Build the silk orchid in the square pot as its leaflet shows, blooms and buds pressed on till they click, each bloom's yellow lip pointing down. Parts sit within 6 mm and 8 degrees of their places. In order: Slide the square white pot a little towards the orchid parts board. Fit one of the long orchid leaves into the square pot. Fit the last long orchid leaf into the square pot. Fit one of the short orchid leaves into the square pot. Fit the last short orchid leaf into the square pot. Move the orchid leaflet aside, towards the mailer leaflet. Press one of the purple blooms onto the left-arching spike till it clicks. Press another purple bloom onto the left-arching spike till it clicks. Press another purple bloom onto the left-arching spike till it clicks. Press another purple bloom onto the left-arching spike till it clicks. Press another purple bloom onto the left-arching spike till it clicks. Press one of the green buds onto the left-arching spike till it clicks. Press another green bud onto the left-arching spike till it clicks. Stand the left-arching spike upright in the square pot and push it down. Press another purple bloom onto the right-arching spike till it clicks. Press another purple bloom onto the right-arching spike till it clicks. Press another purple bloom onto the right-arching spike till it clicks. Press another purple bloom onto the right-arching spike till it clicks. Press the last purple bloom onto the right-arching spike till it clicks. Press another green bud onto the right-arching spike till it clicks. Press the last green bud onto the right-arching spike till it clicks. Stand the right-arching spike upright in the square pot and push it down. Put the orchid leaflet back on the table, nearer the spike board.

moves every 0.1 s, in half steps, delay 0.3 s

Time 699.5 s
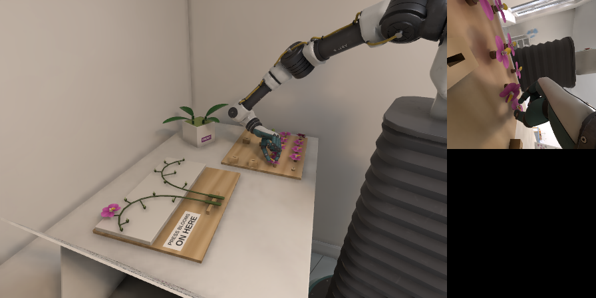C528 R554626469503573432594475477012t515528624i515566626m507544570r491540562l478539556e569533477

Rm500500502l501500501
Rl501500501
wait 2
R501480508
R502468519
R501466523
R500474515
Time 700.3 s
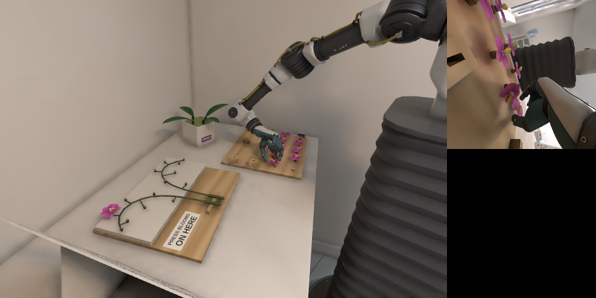C528 R554626469503573432594475477022t515521624i515573626m507543573r491540565l479539559e569532477

R501484506
hold
hold
hold
R503498488t500505500i500494500
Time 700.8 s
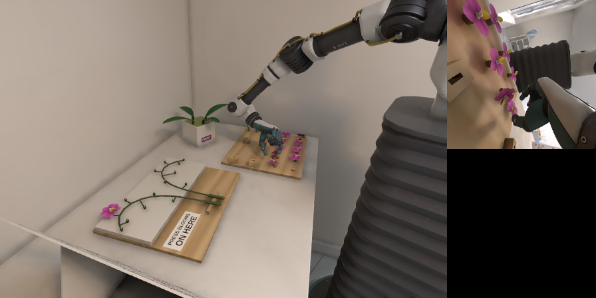C528 R554621474503573432594475477022t515521624i515573626m507543574r491540565l479539559e568529478

R503502477501500502500
R502504469501498502500t499501500i500498500
R496502465500494504500t500506499i501494499l500500499
R487496464495482509500t500499500i500499500l500500501
R478488468491470515500t500504499i500494499l500500499
R472484471489464516500t500499500i500502500l500500501
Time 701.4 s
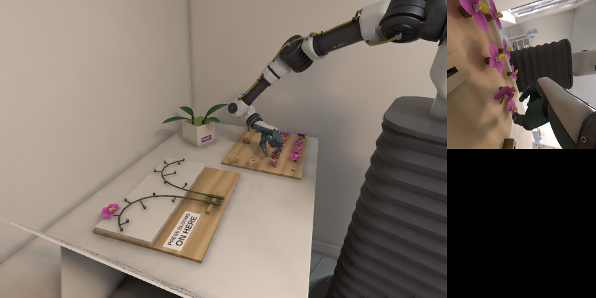C528 R554622470503573432595476478016t515525624i515568626m507543574r491540565l479539559e568528479

R470484472490462517500i500502500
R472486471490462517500t500499501m499501501
R473486473492464517500
R472486475492464517500
R472486475492464517500
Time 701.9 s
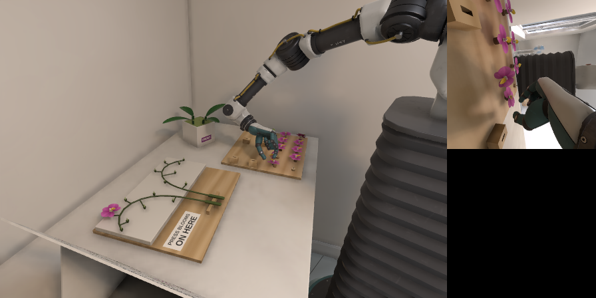C528 R548621463513569429599487505013t515527624i515567625m507543574r491540565l479539560e562525476

R470488476493464518500
R473490477493464518500
R470490476493462518500
R472490475493464518500
R471490478493464518500
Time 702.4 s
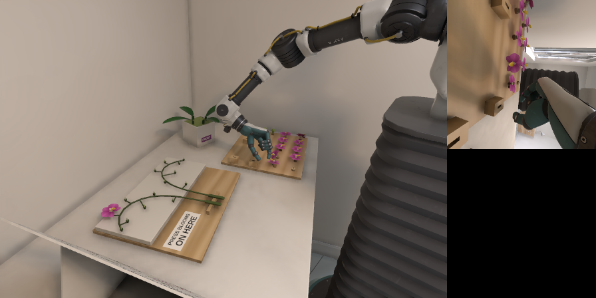C528 R541619457525566430593503536014t515526625i515567625m506544574r491540565l479539560e558522473

R471492478493464518500
R470492476494464520500
R472494475494464520500
R472494475494462520500
R471496473495464519500
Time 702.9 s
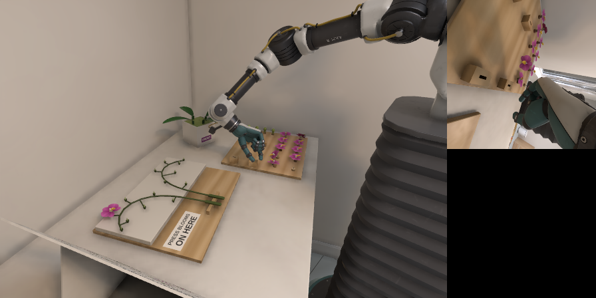C528 R533617452537567435574521564014t515526625i515567625m506544574r491540565l479539560e555521471

R473496473495464519500
R475496472494464520500
R475498472494464520500
R474498470494464520500
R476498469494466520500
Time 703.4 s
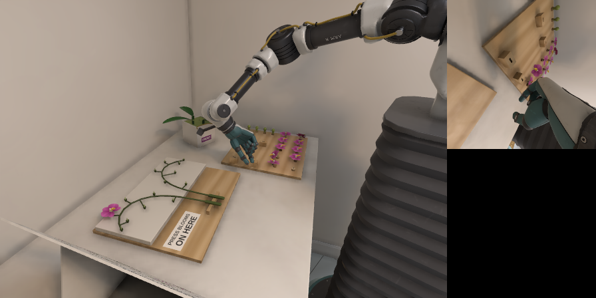C528 R527618447544570444549534581014t515526625i515567625m506544574r491540565l479539560e554520470

R478496468495464519500
R478496468495464519500
R479496466495464519500
R479494468495464519500
R479494468495464519500
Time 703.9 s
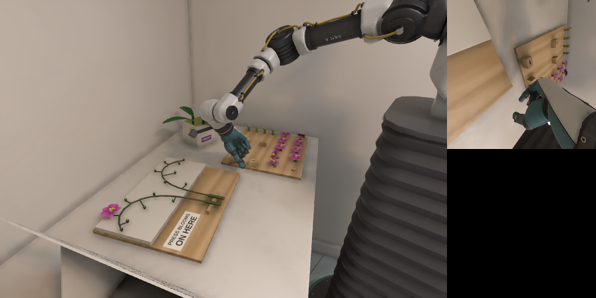C528 R520618440548576456512544589014t515526625i515567625m506544574r491540565l479539560e554522469

R478492468495462519500
R478492468495462518500
R478490468496462517500
R478490468497464519500
R474488470495464519500
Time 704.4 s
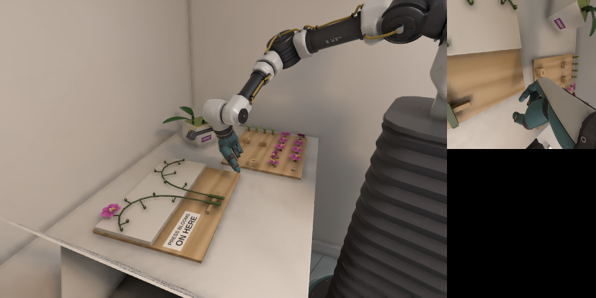C528 R515618433548581467480547586014t515527625i515567625m506544574r491540565l479539560e555525469

R475490472495464518500
R473488473496462517500
R472490471497462519500
R472490471495462519500
R472490471495464519500
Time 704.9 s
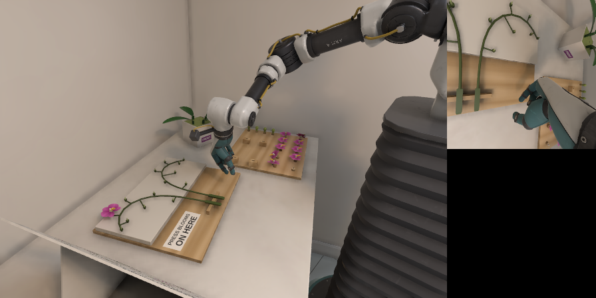C528 R508616427544587479448544573014t515526625i515567625m506544574r491540565l479539560e557530469

R472490471495464519500
R473492468495464518500
R473492468495462518500
R474492470495462519500
R474492470496462521500
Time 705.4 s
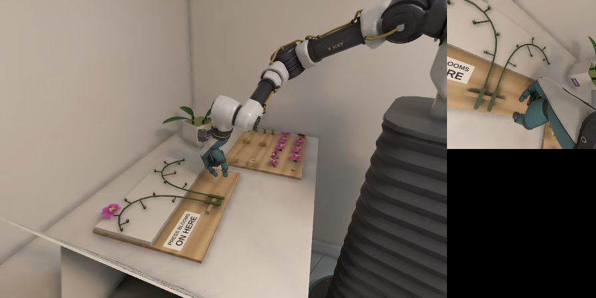C528 R500614421535593488421536550014t515527625i515567625m506544574r491540565l479539560e559534468

R478494470497466519500
R485494480498478512500
hold
hold
hold
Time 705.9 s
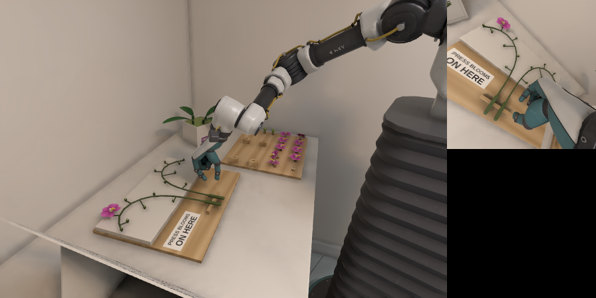C528 R493613414523597495405524522014t515527625i515568625m506544574r491540565l479539560e562539467

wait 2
R501498497
R500500500
hold
R502498499
hold
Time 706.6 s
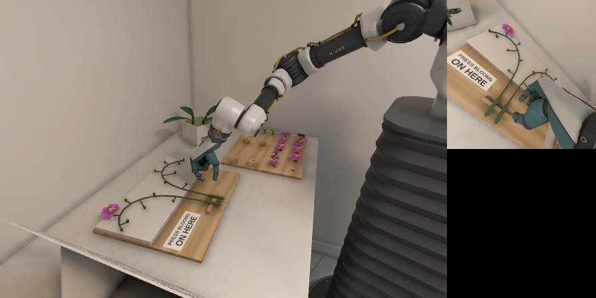C528 R493614414523597495405523520014t515527625i515568625m506544574r491540565l479539560e562539467

hold
R492494486499486507500
R483494475498472516500
R479492468496464521500
R481494467496464521500
R484492468496464521500
R486492467498464520500
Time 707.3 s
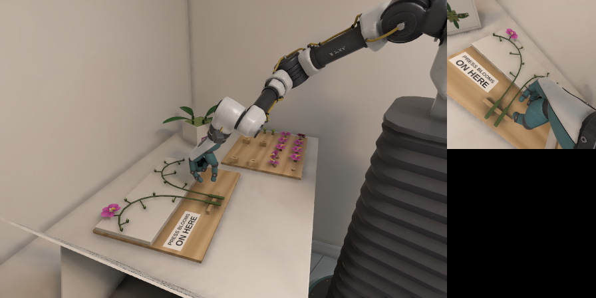C528 R490613411517599496402517509014t515527625i515568625m506544574r491540565l479539560e563541467

R487492466499464522500
R489492465497464523500
R493494468498468520500
R495494474499474518500
R498494479497480514500
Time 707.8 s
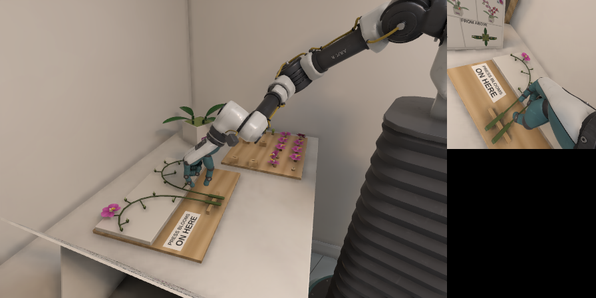C528 R485612402498600497403497475014t515527625i515568625m506544574r491540565l479539560e566545466

R500494485498486510500
R500496491500492504500
hold
hold
hold
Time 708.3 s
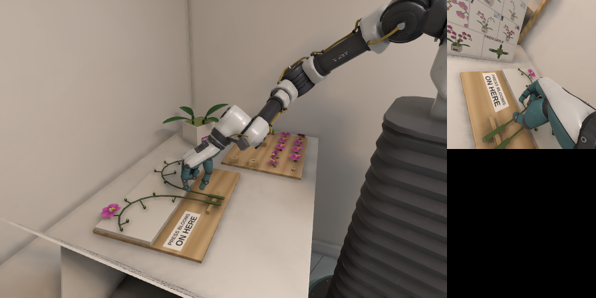C528 R484611398489599494409487460014t515527625i515568625m506544574r491540565l479539560e568547465

B499501497
B497503489
B494507477
B492510463
B489514452
B486517442
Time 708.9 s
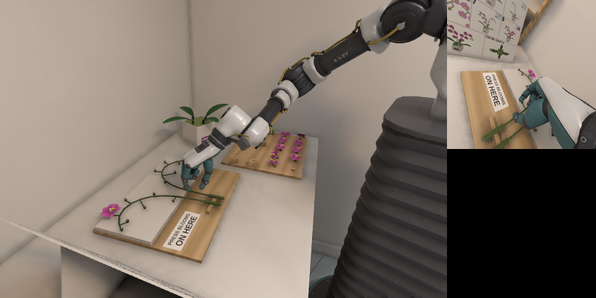C528 R485612401489599495409487462014t515527625i515568625m506544574r491540565l479539560e572547468

B484520433
B484521428
B483522424
B482523422
B482523421
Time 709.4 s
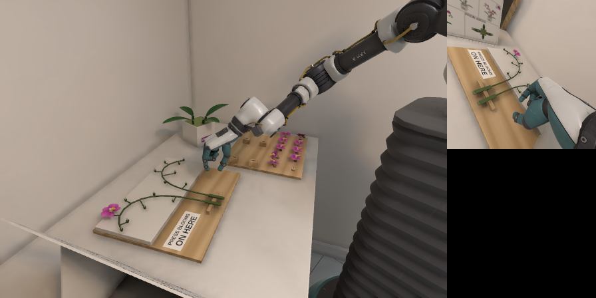C528 R502611433488599497403487481014t515527625i515568625m506544574r491540565l479539560e603547482

B482523422
B484521428
B485519435
B487517442
B489514453
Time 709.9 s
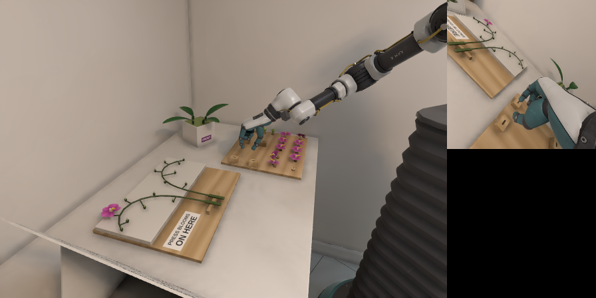C528 R536611471487599501401487509014t515527625i515568625m506544574r491540565l479539560e646547489

B492510465
B494507477
B497503489
hold
hold
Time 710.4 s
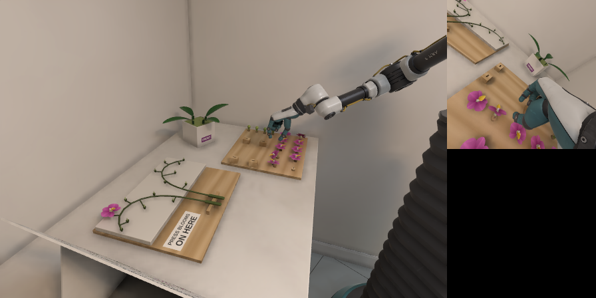C528 R563611489487599503405487527014t515527625i515568625m506544574r491540565l479539560e670548488

hold
hold
hold
R503498490501490498500t500501500i500499500
R504502487501480498500
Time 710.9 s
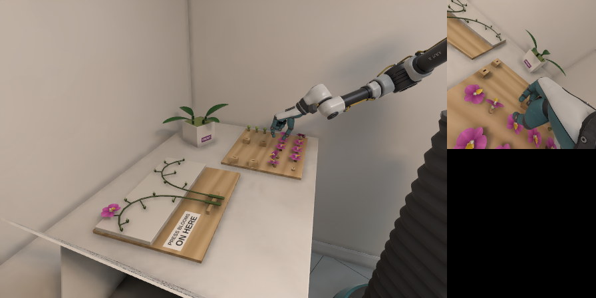C528 R563612490488599503405487527014t515527625i515568625m506544574r491540565l479539560e671547488

R505504480502470496500
R507504477502464496500
R508504475502462496500
R510504476504460497500
R508502475505460498500
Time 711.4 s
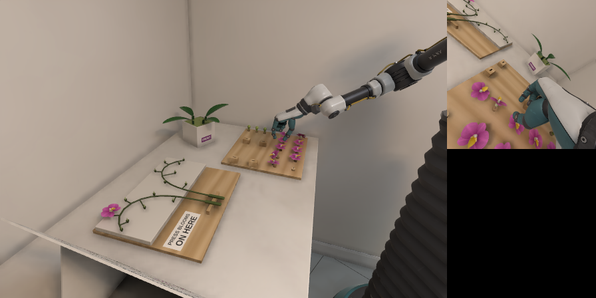C528 R564612488489599502401489513013t515527625i516567625m506544574r491540565l479539560e671545490

R507500477505460498500
R506500479507460499500
R508502479507460499500
R508502479507462499500
R508502479507462499500
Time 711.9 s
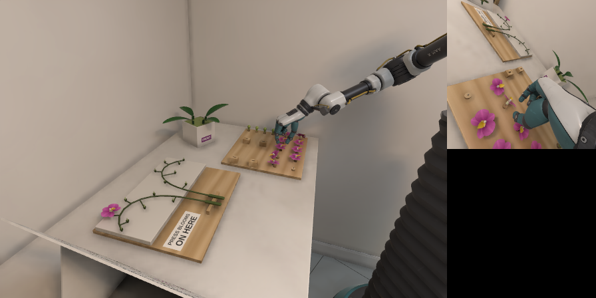C528 R566614482490599503403491479013t515527625i516567625m506544574r491540565l479539560e670541492

R508502479508462497500
R509500478508462497500
R510500476506462496500
R513500475506460496500
R514500476504458496500
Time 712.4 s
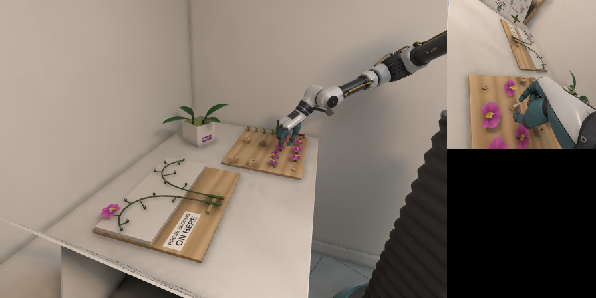C528 R568615477490599506416495446013t515527625i516567625m506544574r491540565l479539560e667539493

R516498477502458496500
R517496479501458498500
R519496480500460500500
R520494483498460499500
R521494486497460501500
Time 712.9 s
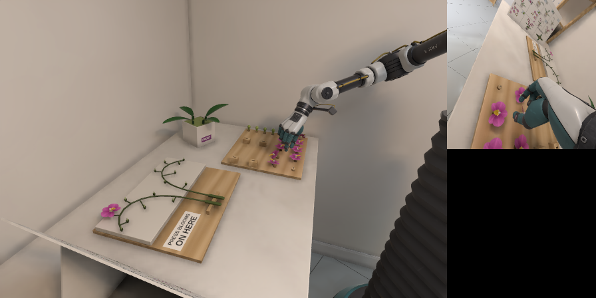C528 R572616472490599506437498422013t515527625i516567625m506544574r491540565l479539560e664538493

R522494491498460504500
R524494492498460504500
R525494495500460504500
R524496496500460504500
R526496497499458506500
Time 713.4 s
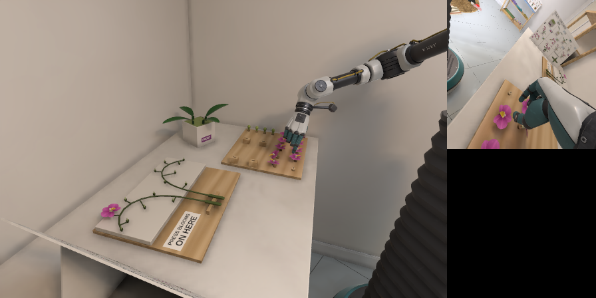C528 R576615469487599501467496406013t515527625i516567625m506544574r491540565l479539560e661536494

R526496497497460505500
R526496497497460505500
R528496498497460505500
R527494496496460504500
R526492497496460504500
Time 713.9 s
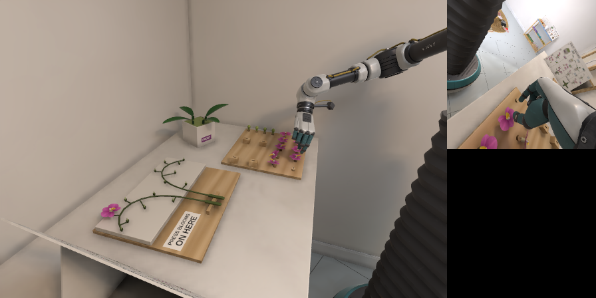C528 R582615469482598494501495400013t515527625i516567625m506544574r491540565l479539560e660536494

R527492496496460504500
R529492496494460504500
R529490496494460504500
R526490497492462503500
R523490498493466501500
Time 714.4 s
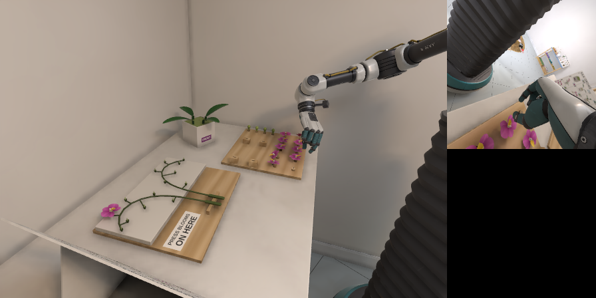C528 R589614468481597484535492407013t515527625i516567625m506544574r491540565l479539560e659538493

R520490496494470499500
R515492496496476500500
R513494497497484501500
hold
R503496499500496500500
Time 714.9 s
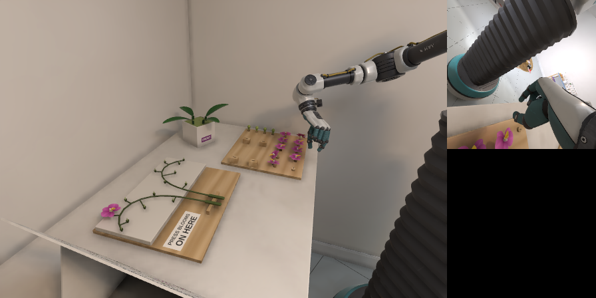C528 R595612467486595473561487422013t515527625i516567625m506544574r491540565l479539560e657540491

hold
hold
hold
B500498503
B501491511
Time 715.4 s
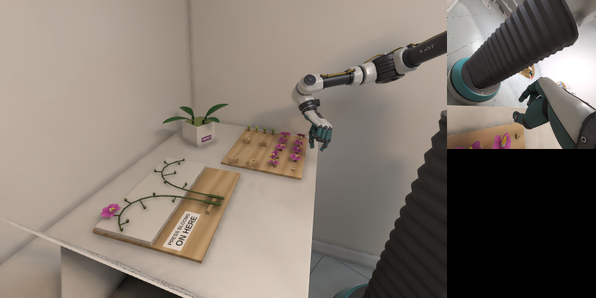C528 R596612467487595471566487426013t515527625i516567625m506544574r491540565l479539560e657541491

B501482523
B502472534
B503465544
B504459551
B505456555
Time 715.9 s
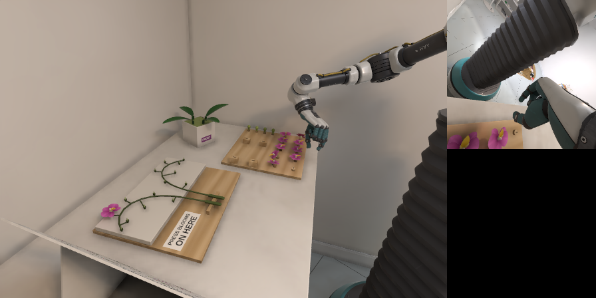C528 R589611468488595471570487430013t515527625i516567625m506544574r491540565l479539560e648541495

B505456556
B505458554
B504462549
R502494494 B503468540
B502477530
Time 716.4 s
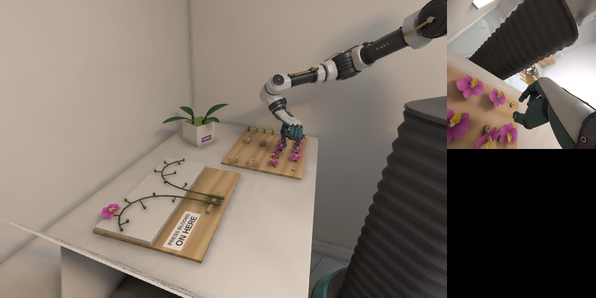C528 R565612470495595469582486445013t515527625i516567625m506544574r491540565l479539560e619541507

B501486518
hold
hold
hold
hold
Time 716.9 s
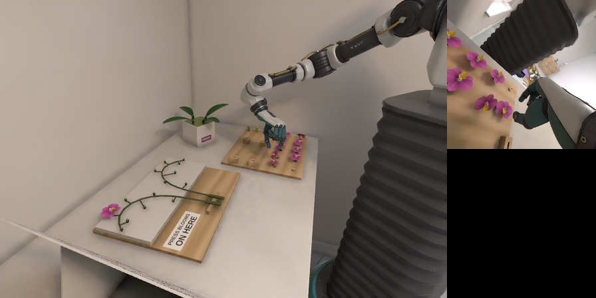C528 R554612468498595469587486453013t515527625i516567625m506544574r491540565l479539560e603540511

hold
hold
hold
hold
hold
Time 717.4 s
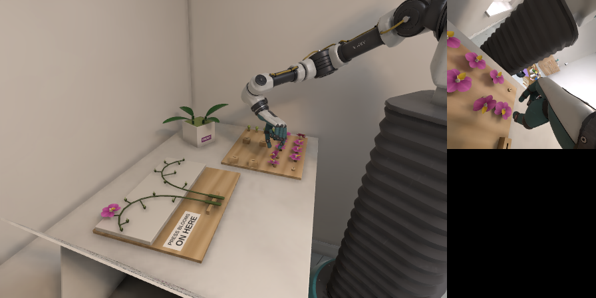C528 R554611468497595469587487452013t515527625i516567625m506544574r491540565l479539560e604541511

hold
hold
R501510499
R500522497
R502532496
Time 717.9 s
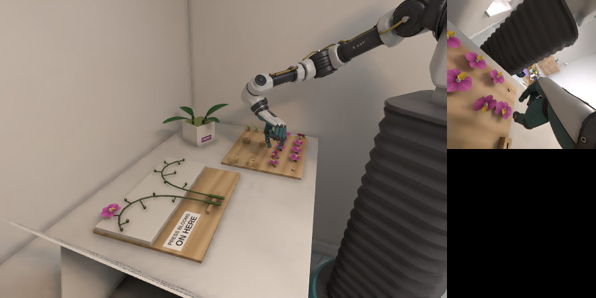C528 R554611468497595469587487452013t515527625i516567625m506544574r491540565l479539560e604541511

R502534496
R502536496
R502536496500502500500
R500532494
R500526494
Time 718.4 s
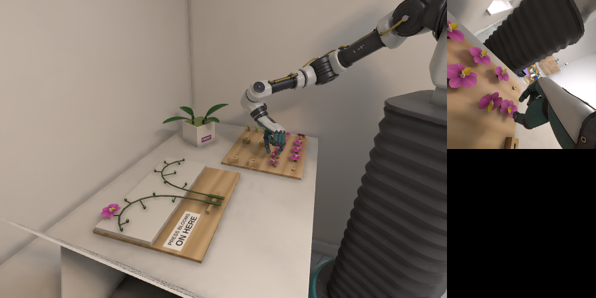C528 R554619468498595468587486452013t515527625i516567625m506544574r491540565l479539560e605548506

R500518494
R502512493501502499500
R502506496
hold
hold
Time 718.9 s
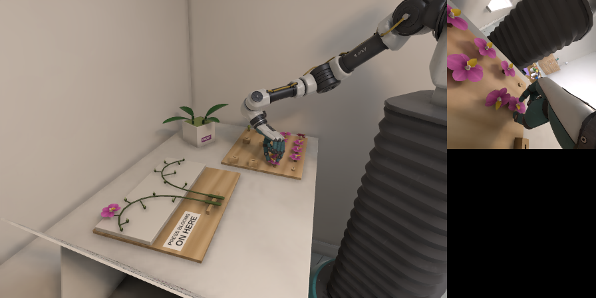C528 R554626467498595468586486451013t515527625i516567625m506544574r491540565l479539560e605553501

R500496497
hold
Rt500506500i500496500
hold
Ri500496500
Rt500501499i500499499
Rt500504499i500496499m500500498r500500499l500500498
Rm500500497r500500498
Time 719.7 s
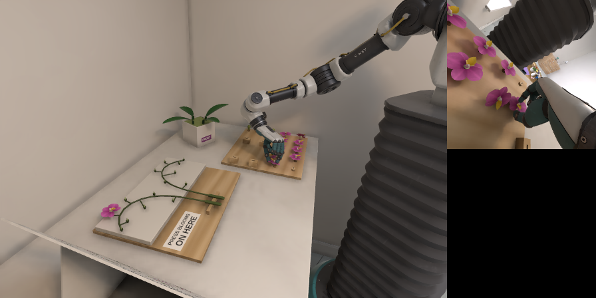C528 R554626466498595469586486451008t515531625i516565626m506544574r491540565l479539560e605554500

Rt500504499r500500497l500500497
Rt500504499i500496499m500500497
Rm500500497r499501498l500501498
Rl500501498
hold
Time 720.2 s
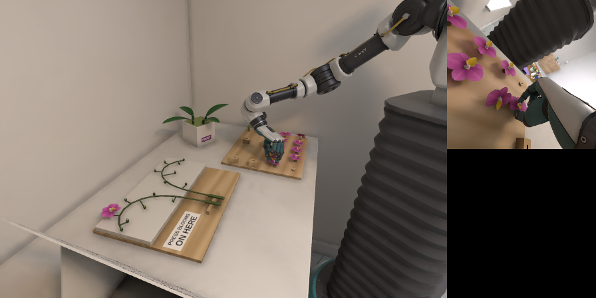C528 R554626466498595469586486451006t516533624i516564625m506544571r491540563l479539557e605554500

hold
hold
R501496499
hold
hold
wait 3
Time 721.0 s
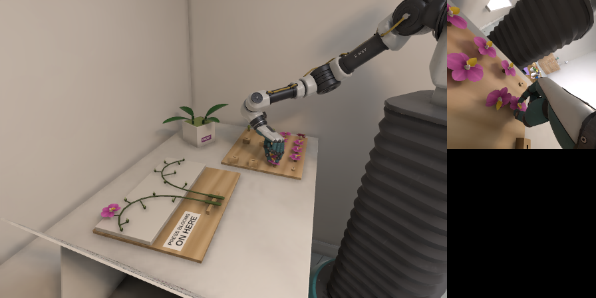C528 R554626466498595469586486451006t516533624i516564625m506544569r490541562l478540555e605554500

R500492497
R500490497
R501486499
R504484499
R501482499
R501484499
hold
R501494499
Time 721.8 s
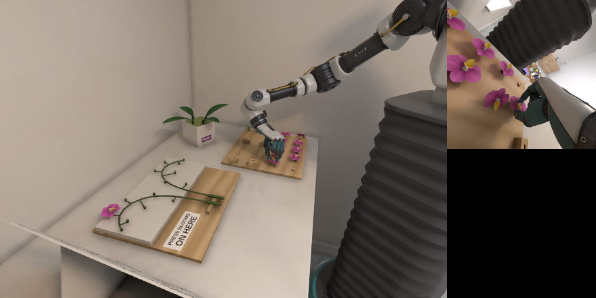C528 R555624466498595469586486451006t515533624i516563625m506544569r490541562l478540555e605552502

hold
hold
R500492497502500496500
R500486494505498490500
R497488489509498480500
R496494484514498471500
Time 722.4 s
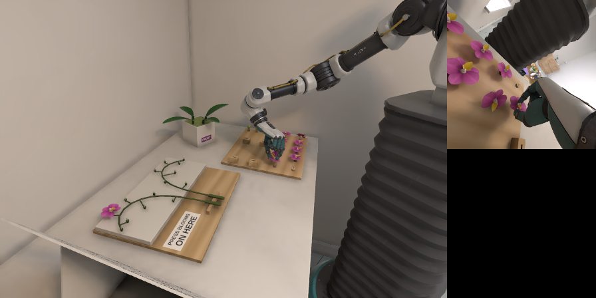C528 R554623466498595469586486451006t515533624i516563625m506544569r490541562l478540555e605551503

R496498482514498468500
R500498486509498478500
R504498493505500490500
hold
R504496499
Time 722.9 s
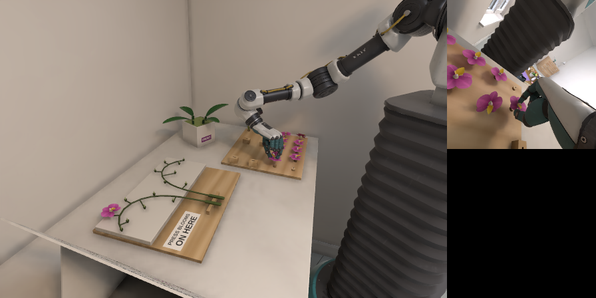C528 R554621464519595477582472451005t515533624i516563625m506544569r490541562l478540555e598557489

hold
hold
hold
R501488499
R501472499503500500500
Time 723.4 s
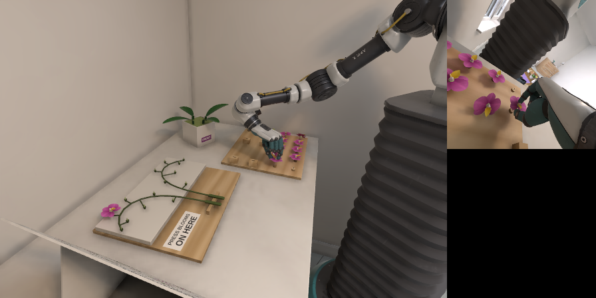C528 R555622464519595477582472450005t515533624i516563625m506544569r490541562l478540555e598557489

R496438498507506502500
R489410497510512502500
R480398499518518502500
R475406499525524501500
R469422496528530501500
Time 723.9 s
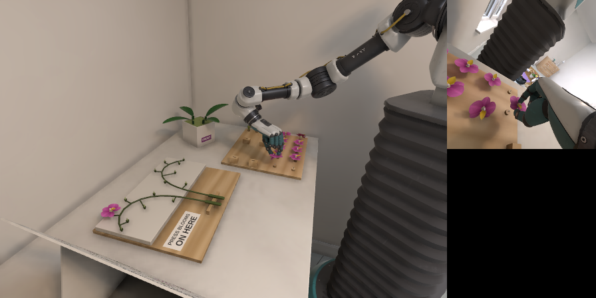C528 R553612464518596481580474446005t515533624i516563625m506544569r490541562l478540555e598552496

R468438498528532501500
R468448498528532504500
R466454499528532504500
R465458498527532505500
R465462498525534504500
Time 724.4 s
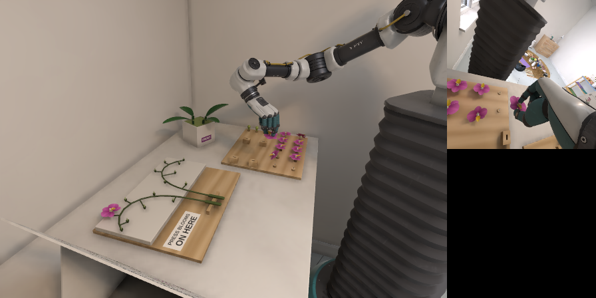C528 R546594464514599500565491425005t515533624i516563625m506544569r490541562l478540555e595542504

R465464498524534505500
R465468498524534505500
R463470496522536506500
R465472495522536506500
R463474496521536508500
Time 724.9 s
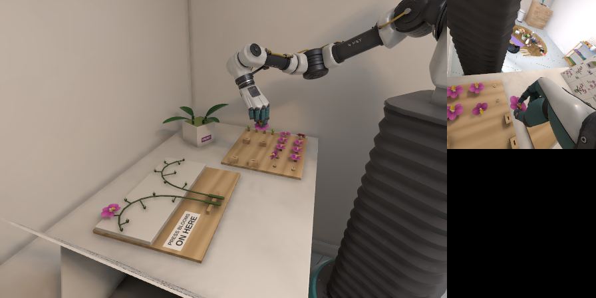C528 R536585465513598518541511409005t515533624i516563625m506544569r490541562l478540555e592540502

R463476496520536509500
R460478496518538510500
R462478495518538510500
R462478495518538510500
R461478493517538512500
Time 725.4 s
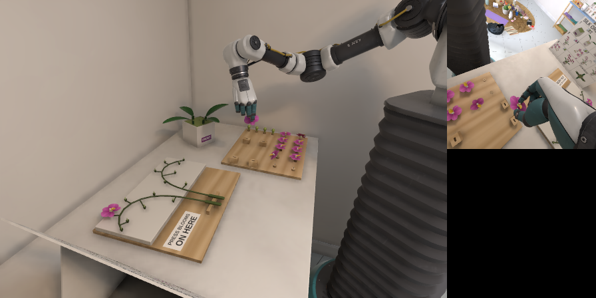C528 R527580465515594530510528405005t515533624i516563625m506544569r490541562l478540555e588542497

R458480493514538512500
R458482493512538513500
R458482493511538514500
R458482493509540516500
R458482493508538517500
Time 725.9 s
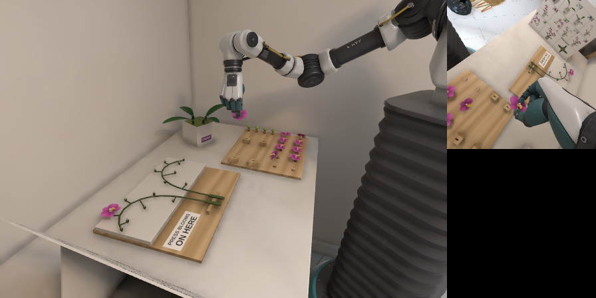C528 R515575464518591536473540413005t515533624i516563625m506544569r490541562l478540555e584545488

R458484490507538519500
R456486489507538519500
R455486490504538518500
R456486489502538520500
R454486489501538521500
